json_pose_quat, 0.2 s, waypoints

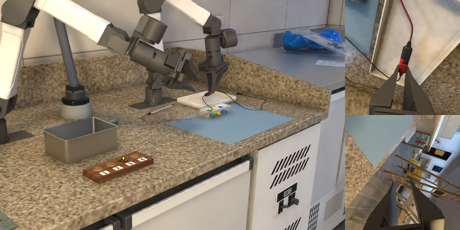R 419 118 162, 57 70 -43, -11 58 81, 32. L 182 491 42, 7 13 -99, -98 -20 -10, 16. Camera 1181 -744 428, -67 68 -30, 71 70 2
{"right": {"position": [0.419, 0.118, 0.162], "rotation": [0.289, 0.090, 0.841, 0.448], "gripper": 0.032}, "left": {"position": [0.182, 0.491, 0.042], "rotation": [0.076, -0.774, 0.629, 0.014], "gripper": 0.016}}

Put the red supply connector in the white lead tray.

{"right": {"position": [0.419, 0.118, 0.163], "rotation": [0.292, 0.095, 0.841, 0.446]}, "left": {"position": [0.182, 0.491, 0.032], "rotation": [0.070, -0.776, 0.626, 0.009], "gripper": 0.006}}
